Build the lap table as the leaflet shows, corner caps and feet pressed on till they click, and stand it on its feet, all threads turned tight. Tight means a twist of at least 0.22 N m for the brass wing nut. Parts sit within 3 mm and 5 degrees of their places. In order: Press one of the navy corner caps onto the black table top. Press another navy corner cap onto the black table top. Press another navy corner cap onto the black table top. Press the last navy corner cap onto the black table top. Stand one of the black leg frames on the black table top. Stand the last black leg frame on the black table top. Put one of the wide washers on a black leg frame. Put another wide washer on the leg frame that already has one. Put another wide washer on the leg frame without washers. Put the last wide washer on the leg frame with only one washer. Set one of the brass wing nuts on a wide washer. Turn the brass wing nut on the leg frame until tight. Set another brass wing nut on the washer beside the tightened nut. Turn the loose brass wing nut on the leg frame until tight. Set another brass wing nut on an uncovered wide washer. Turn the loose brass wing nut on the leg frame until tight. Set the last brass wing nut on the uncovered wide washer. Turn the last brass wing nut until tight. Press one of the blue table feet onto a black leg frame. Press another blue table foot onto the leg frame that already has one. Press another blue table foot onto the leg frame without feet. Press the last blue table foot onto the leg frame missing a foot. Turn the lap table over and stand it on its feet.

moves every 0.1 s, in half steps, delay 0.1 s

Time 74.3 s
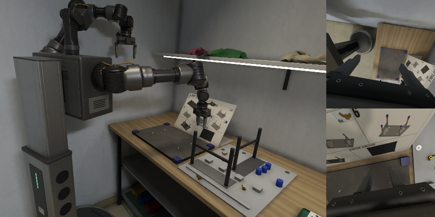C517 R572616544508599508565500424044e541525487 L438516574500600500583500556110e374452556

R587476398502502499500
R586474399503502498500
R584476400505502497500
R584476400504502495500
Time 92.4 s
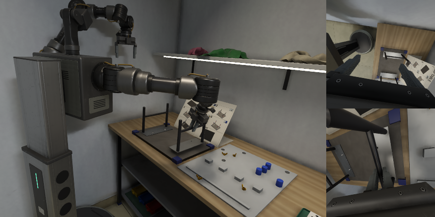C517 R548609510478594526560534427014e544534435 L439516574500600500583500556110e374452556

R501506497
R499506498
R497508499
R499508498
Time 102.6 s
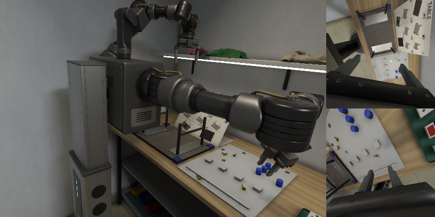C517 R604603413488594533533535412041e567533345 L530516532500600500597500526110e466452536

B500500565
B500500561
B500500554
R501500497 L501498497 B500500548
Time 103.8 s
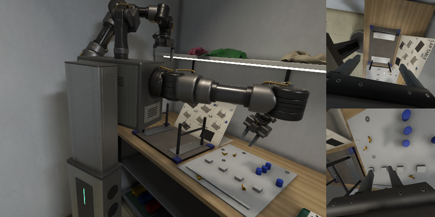C517 R609603466478594527560535428041e598533394 L500516555500600500583500556110e436452537

hold
hold
hold
hold
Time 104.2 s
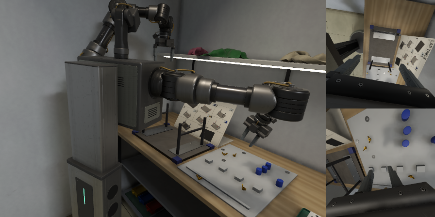C517 R609603466478594527560535428041e598533393 L501516555500600500583500556110e436452537

hold
hold
hold
L482500510
L462498522
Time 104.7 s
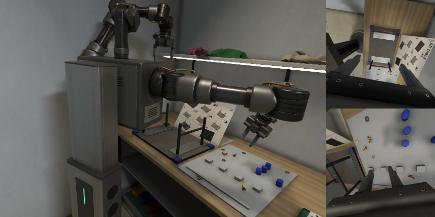C517 R609603466478594527560535428041e598533393 L501515554500600500583500556110e436452537

L433498537498500501500
L409498551498500504500
L393498560
L388498560
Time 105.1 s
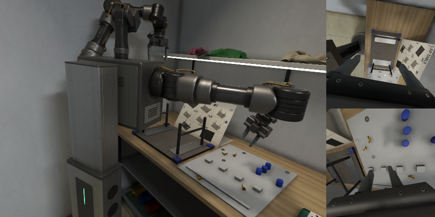C517 R609603466478594527560535428041e598533393 L489515562499600499583502556110e426451542

L390500559
L390500559e416496509
L396500557502500499500e419496503
L403500553
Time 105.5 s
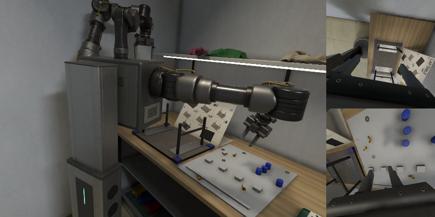C517 R609603466478594527560535428041e598533393 L466515575499600499583502556110e408450547

L424500541502500499500
L446502528
L476502514
hold
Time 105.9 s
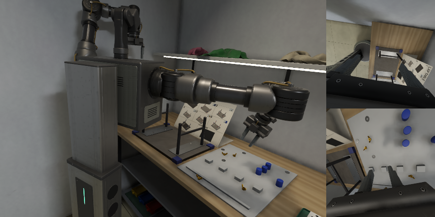C517 R609603466478594527560535428041e598533393 L449516584500600499583500556110e395450548

hold
hold
R500484500
R499470503
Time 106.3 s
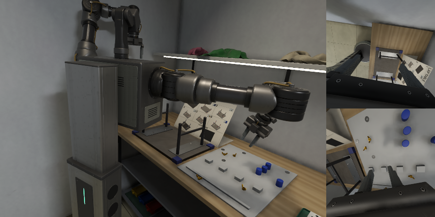C517 R609603466478594527560535428041e598533393 L449516584500600500583500556110e395450548

R504476512501498494500
R511496526503496491497
R523524550505496487500
R533548569503494483500
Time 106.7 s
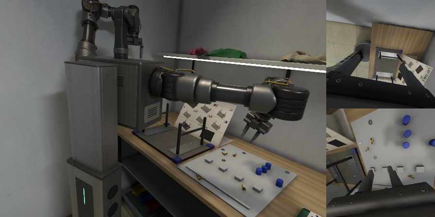C517 R610599469481594528562534429041e599532395 L449516584500600500583500556110e395450548

R542560585500490478500
R546562595497488475497
R547564596495488472500 L498500501
R547564596495488472500
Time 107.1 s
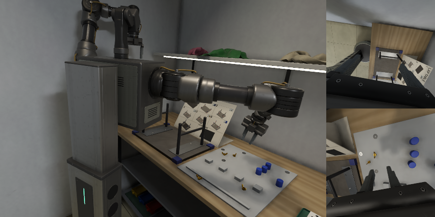C517 R619610485492596527570524433035e605535410 L449516584500600500583500556110e395450548

R547562596495488472500e515524613
R547560596496490473500e508522609
R539556580498492477500
R527552557499492481500
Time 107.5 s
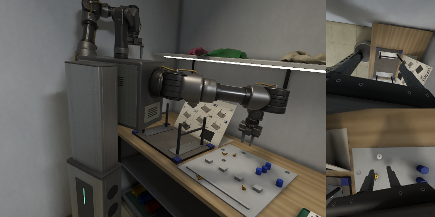C517 R629623505508597523579508439035e608540433 L449515584500600500583500556110e394450548

R515544529499496488500
R506534508
R502520499501500497500
R500510500
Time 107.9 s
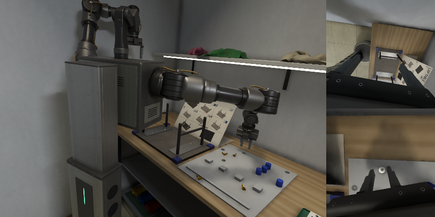C517 R633633513515596522581500442035e608545442 L449516584500600500583500556110e395450548

hold
hold
hold
hold
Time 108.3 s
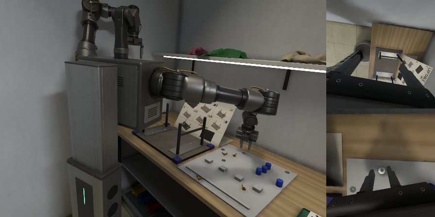C517 R633634513516596522581500442035e608545442 L449516584500600500583500556110e395450548

R500512500
R501526502
R499532503
R501530502500500500494
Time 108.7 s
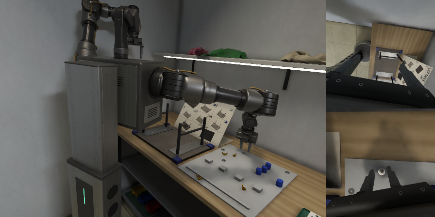C517 R633638513516596522581500442035e607547443 L449515584500600500583500556110e395450548

R500522500
R500514500
R499506498
hold
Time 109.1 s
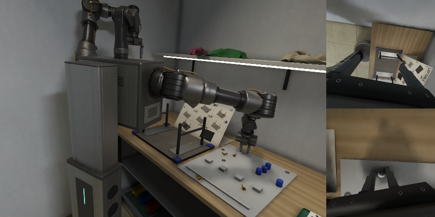C517 R633642513516596522581500442029e607549444 L449515584500600500583500556110e395450548

hold
R499504498500500500472
hold
hold
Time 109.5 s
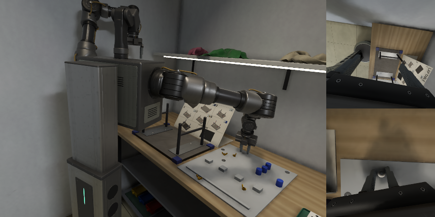C517 R633642513516596523581500442023e607549444 L449516584500600500583500556110e395450548

hold
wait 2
R498488501498498501500
R491468504498494501500
R466450518498486504500
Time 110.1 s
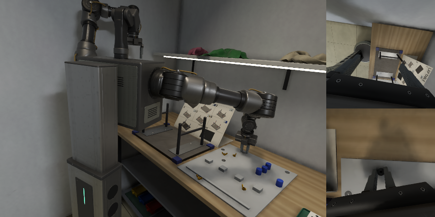C517 R633640513516596522582500443019e607549443 L449516584500600500583500556110e395450548

R435446533496476508500
R407446548492466510500
R391452556489462512500
R391454561487464514500e489472578
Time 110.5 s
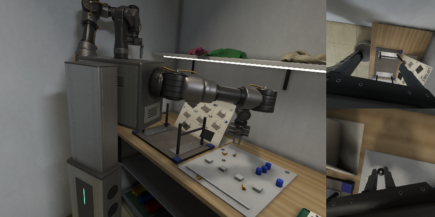C517 R618629521506598521591503459019e607544447 L449515584500600500583500556110e395450548

R392454562487464514500
R391454564486464512500e475460598
R388456563488464511500e469440602
R386462557490464507500e462430597
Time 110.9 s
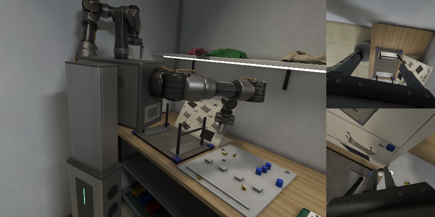C517 R595620534493599512598509484019e604538465 L449516584500600500583501556110e395450548

R382472550493464505500e457452588
R377486544498466501500
R377498537502468499500
R374506532506468498500
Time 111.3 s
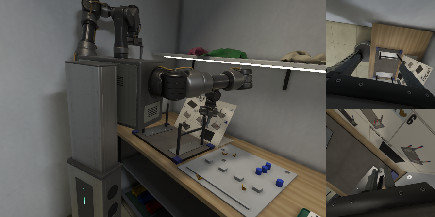C517 R571615545489599506599510509019e596528483 L448516585500600500583500556110e394450549

R371510528508470497500
R371516524509470496500
R370520520508472494500
R370520520509472496500e435512567
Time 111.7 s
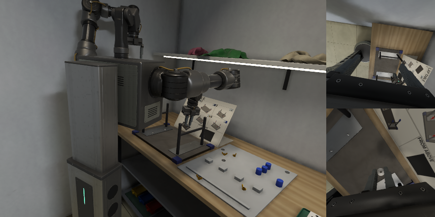C517 R544618551490599509595506531019e587530497 L449516584500600500583500556110e394450549

R369522518510474498500
R369522518510474500500
R367524519511476502500
R371524521512478504500
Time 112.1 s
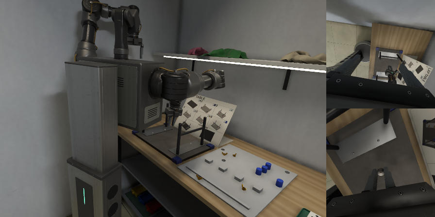C517 R517622555490599514587502549019e573534512 L449515584500600500583500556110e395451548

R373528520513480505500
R393532518512482506500
R419536513509484506500
R456534506505490504500
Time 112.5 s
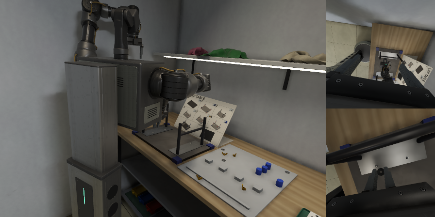C517 R492629560484597520580500561019e557541521 L448516584500600500583500556110e395451548

R484532501503494501500
R497522499
R503510501
hold
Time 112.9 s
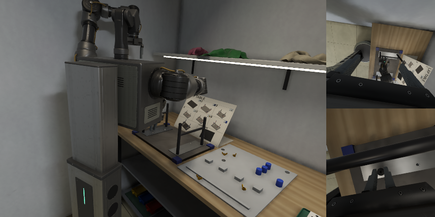C517 R488634561483596521577500564019e553547523 L449516584500600500583500556110e395451548

hold
R500500500
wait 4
R501502497
R504504495
R505506494
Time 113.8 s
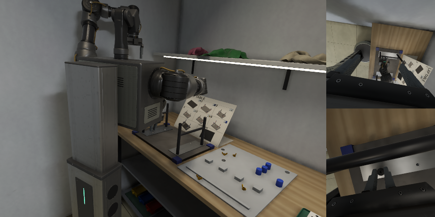C517 R488635561483596521577500564019e553547522 L449516584500600500583500556110e395451548

R505506497
R502508499
R500510500
R500510500
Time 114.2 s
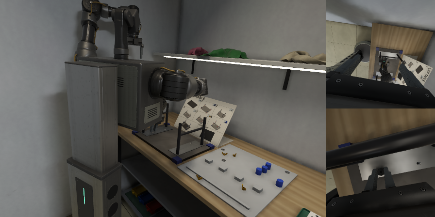C517 R489636560483596521577500564019e554548522 L449516584500600500583500556110e395451548

R500508500
R500506500
hold
hold
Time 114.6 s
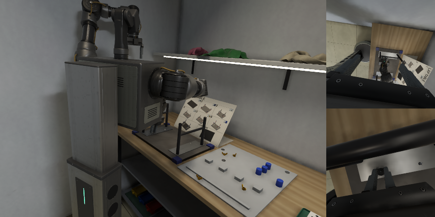C517 R489638560483596521577500564019e553549522 L449516584500600500583500556110e395451548

R499500498500500500511
R500500500
hold
hold
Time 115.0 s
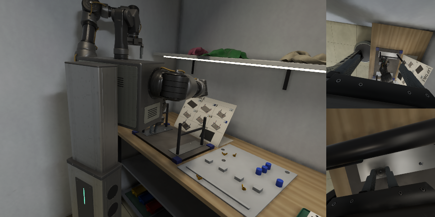C517 R489638560483596521577500564030e553550522 L449516584500600500583500556110e395451548

R500498500
R500486500
R500470500
R513460491503502501500
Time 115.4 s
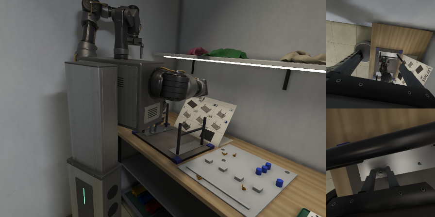C517 R489636560483596521577500564030e553549522 L449516584500600500583500556110e395451548

R532458480504504499500e537466487
R559458462507504500500e564464470
R584456446509502499500e591462452
R599460436509502499500e605470434
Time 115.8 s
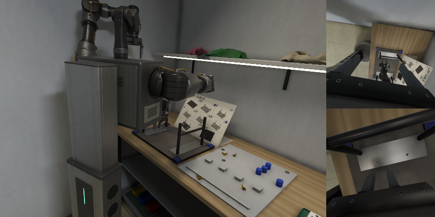C517 R498628554484595526578497562030e561542519 L448516585500600500583500556110e395450548

R606462436508504502500e608472418
R606462436505506504500
R605462437500508507503
R602456437497508509500
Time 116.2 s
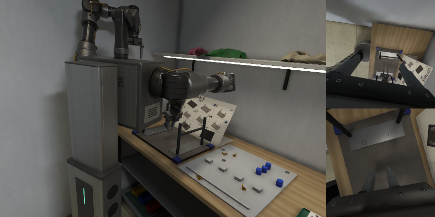C517 R520619540483593531581495559030e583536502 L449516584500600500583500556110e395450548

R601452435496510512500
R598450434496510515500
R596450436496510515500e560472349
R600456438496514512500e548476345
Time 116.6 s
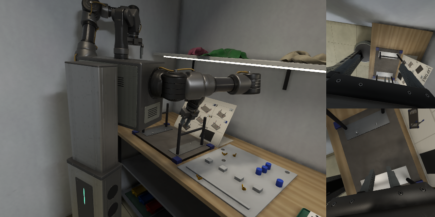C517 R540609526476592531585504553033e602531473 L449516584500600500583500556110e395450548

R603472441498522508500e531488355
R607502455501530502500
R617530472503538493500
R620556490499542488500
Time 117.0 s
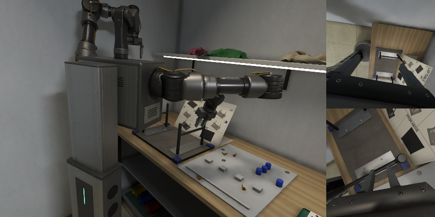C517 R562606515478591535592507538033e608529442 L449515584500600500583500556110e395450548

R618564508494544487500
R617566521490542490500
R615566529487540492500e501512536
R601566530487534495500
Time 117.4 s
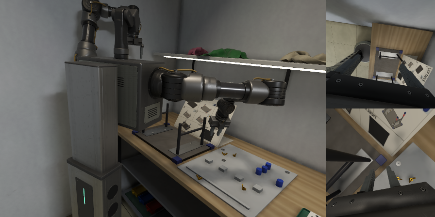C517 R587619516496594535600502508033e609534436 L449516584500600500583500556110e395450548

R579562526488526496500
R547556516492518498500
R521544510
R503528505499502498500
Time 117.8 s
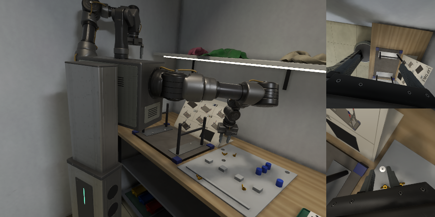C517 R602631520502596527600501491033e608538445 L449516584500600500583500556110e395450548

R498514501
hold
hold
hold
hold
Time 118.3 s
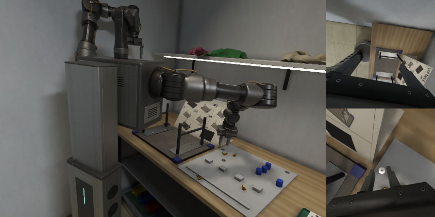C517 R602634520503596527600500491033e608540447 L449516584500600500583500556110e395450548

hold
hold
R499500503
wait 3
R500514500
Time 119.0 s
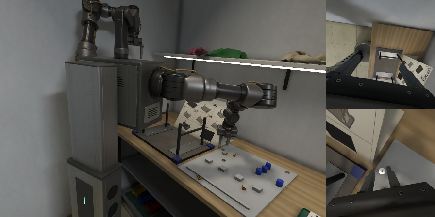C517 R602634521503596527600500491033e608540447 L449516584500600500583500556110e395450548

R501526502
R503532501
R503528501500500500495
R500522500
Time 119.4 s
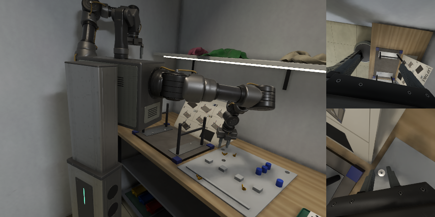C517 R602639521503596527600500491033e607542448 L449516584500600500583500556110e395450548

R499514498
R500506500
hold
R500500500500500500472
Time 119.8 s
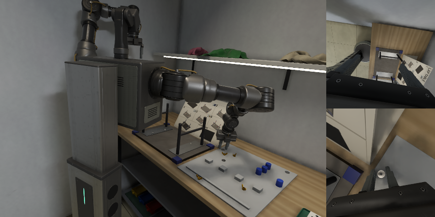C517 R602642521503596527600500491028e607544449 L449515584500600500583500556110e395450548

hold
hold
hold
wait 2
R498482501
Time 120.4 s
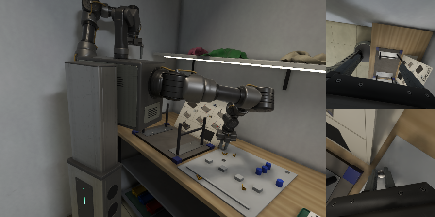C517 R602642521503596527600500491019e607544449 L449516584500600500583500556110e395450548

R493462505500496500500
R474440523497480507500
R452428540495464513500
R436420559494454519500e489454561
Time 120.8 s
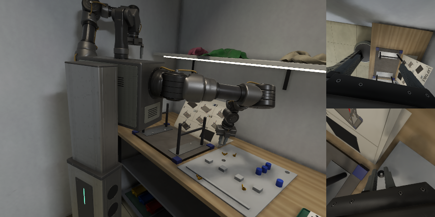C517 R599633524497596527600503500019e607541449 L449515584500600500583500556110e395450548

R426418569494450519500e483452580
R425426564493452517500e477454586
R425434560495456513500
R424454552497464507500
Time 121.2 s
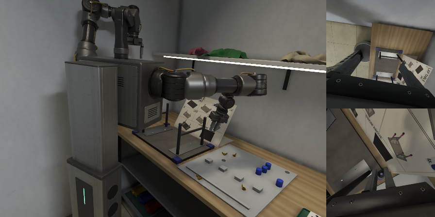C517 R584617537477596518593516533019e605531464 L449516585500600500583500556110e395450548

R419474549500470500500
R411494547502472496500
R404512547505474494500
R398526549508476490500
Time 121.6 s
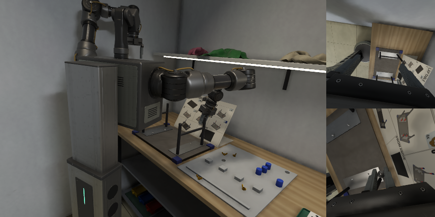C517 R567612548474596512583516553019e598527480 L449515584500600500583500556110e395450548

R392530551509478489500
R389530550509478492500
R386530553510478493500
R388526556509480496500
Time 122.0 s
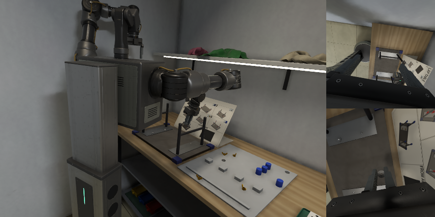C517 R544619559479597514574507567019e588531496 L449516584500600500583500556110e395450548

R389526558509480499500
R392526558509482499500e419516569
R393530557506484498500
R411534547503486498500
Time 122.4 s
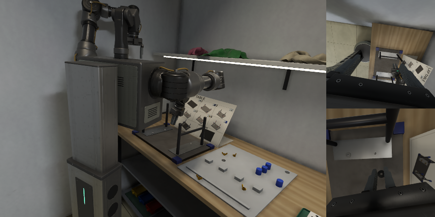C517 R521624571478596516564501577019e572535512 L449516584500600500583501556110e395450548

R435540536502488499500
R465538520503492501500
R490534507
R503520501
